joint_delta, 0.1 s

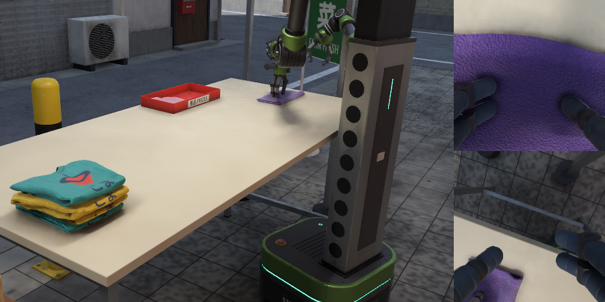R joints 36 -1 114 45 -92 114, 460 -378 147, 15 4 -99, -77 -63 -14, 47, tips 0 -33 146, 12 31 147, -12 31 147. L joints -37 10 82 25 -60 138, 456 -117 21, 0 0 -100, 30 -95 0, 59, tips 0 38 146, 12 -38 147, -12 -38 146. Torso joints 694. Base. Camera -1133 1636 603, 69 -63 -35, -66 -75 4

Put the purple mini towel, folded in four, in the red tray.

R499501499500500501500t500500500i500500500m500500500 L501501494502504497494t500495499i500504500m500504500 B500500500
